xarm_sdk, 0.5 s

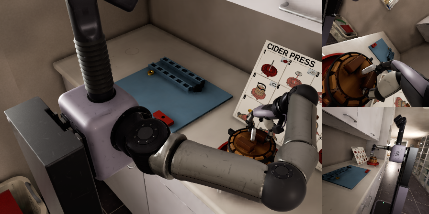R 425 -198 151, 0 1 -100, 0 100 1, 46, tips 13 10 104, 20 68 105, 5 68 105, -9 36 47. Base. Camera -233 -623 868, 46 63 -63, 77 -63 -7
arm.set_servo_cartesian([424.9, -197.8, 151.3, 179.6, 0.0, 179.8])
arm.set_gripper_position(480)
arm.move_thumb(12.7, 10.0, 104.1)
arm.move_index(19.8, 67.9, 105.2)
arm.move_middle(5.2, 68.3, 104.9)
arm.move_ring(-8.8, 35.9, 46.6)
base.move(0.0, 0.0, 0.0)

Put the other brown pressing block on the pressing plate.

arm.set_servo_cartesian([424.9, -198.1, 150.6, 179.6, 0.1, 179.8])
arm.set_gripper_position(523)
arm.move_thumb(12.5, 7.4, 104.3)
arm.move_index(19.9, 71.2, 105.3)
arm.move_middle(5.2, 71.6, 105.1)
arm.move_ring(-8.8, 36.0, 46.5)
base.move(0.0, 0.2, 0.0)
